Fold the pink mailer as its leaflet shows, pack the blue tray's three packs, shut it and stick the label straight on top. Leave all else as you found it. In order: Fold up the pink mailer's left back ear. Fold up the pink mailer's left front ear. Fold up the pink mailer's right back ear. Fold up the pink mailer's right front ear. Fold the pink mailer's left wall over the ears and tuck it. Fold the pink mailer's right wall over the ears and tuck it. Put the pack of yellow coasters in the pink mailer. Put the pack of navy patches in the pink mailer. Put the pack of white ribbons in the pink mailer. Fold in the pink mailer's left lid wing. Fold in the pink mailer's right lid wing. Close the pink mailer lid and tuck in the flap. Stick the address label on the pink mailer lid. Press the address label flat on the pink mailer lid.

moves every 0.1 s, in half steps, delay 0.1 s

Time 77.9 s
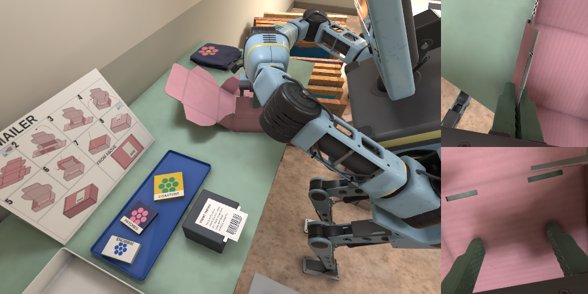C549 R532661456500600500600500496070e593600502 L530632413500599484504516599002e535580345

L499508503
R498518501 L499512503
R499490503 L500516504
R498456505500500500520 L500518504
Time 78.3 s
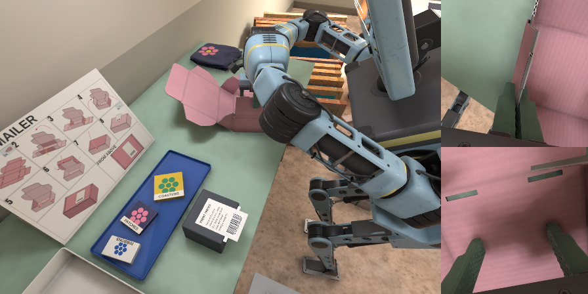C549 R532661456500600500600500496070e593600502 L530632413500599485504515599002e535580345

R496418515498500496500e504460494 L499520503
R496402524500500489536 Le497502493
R487402534500500485500
R476412544500500480500
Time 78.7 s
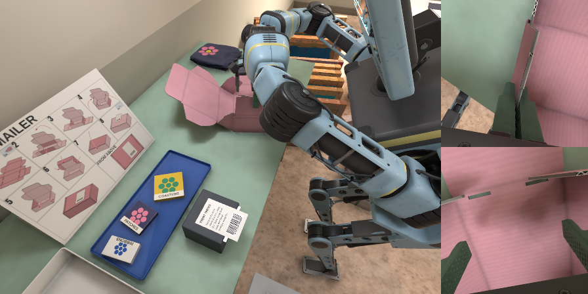C549 R532646459504600500600496495103e594593501 L530632413500599485504515599002e535580345

R466428555500500476500
R460440558499498474500
R472464539498498481500
R488488517
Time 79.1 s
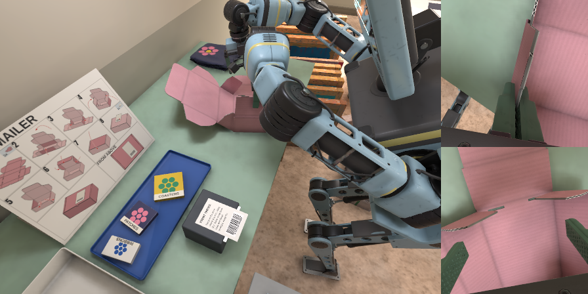C549 R524628470523597499597477496110e586587493 L530632413500599484504516599002e535580345

hold
hold
hold
hold
hold
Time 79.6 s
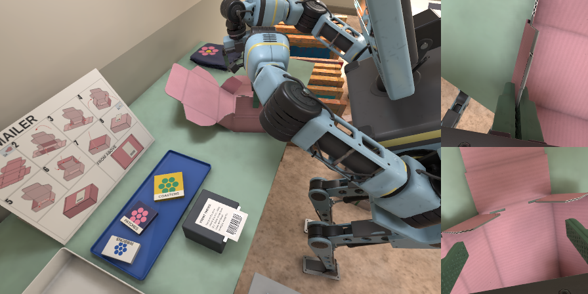C549 R524627471524597499597476496110e584587491 L530632413500599484504516599002e535580345

R498504501
hold
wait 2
R474516510500502500500
R451534518
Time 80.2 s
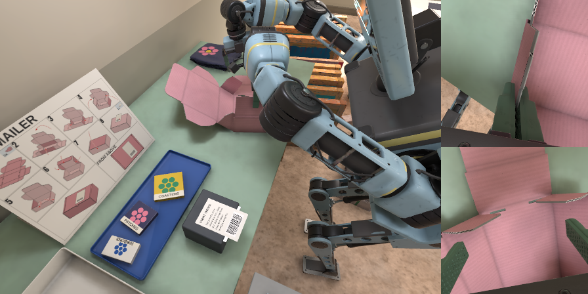C549 R524628471524597499597476496110e584587491 L530632413500599484504516599002e535580345

R460556514
R485562507
R508540503500502500500
R522512501
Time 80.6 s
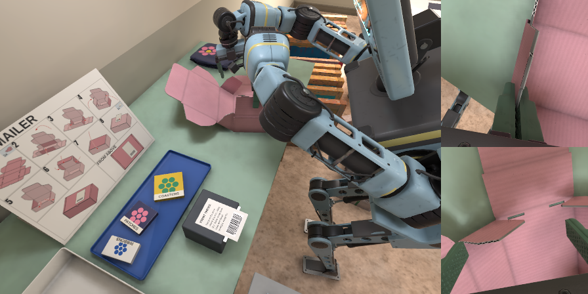C549 R517638474524597499597476495110e579592488 L530632413500599484504516599002e535580345

R532494499
R540490497e535488528
R546492499e537488529
R548496500
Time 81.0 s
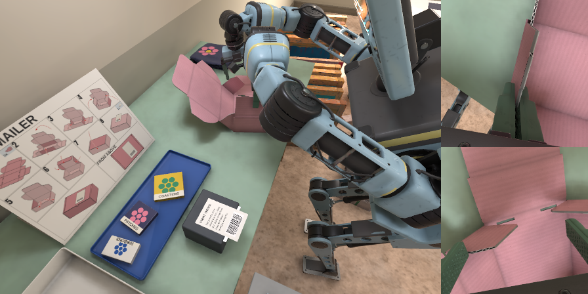C549 R524638473524597499597476495110e585591494 L530632413500599485504515599002e535580345

R552502498
R556508497
R552516498
R544522500500500500500
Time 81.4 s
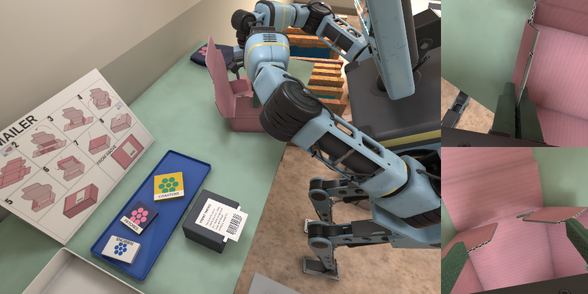C549 R535638473523597499597477495110e594591501 L530632413500599484504516599002e535580345

R530524499501500506500
R517520499501500513500
R509518500500500511500
R503514503500500504500
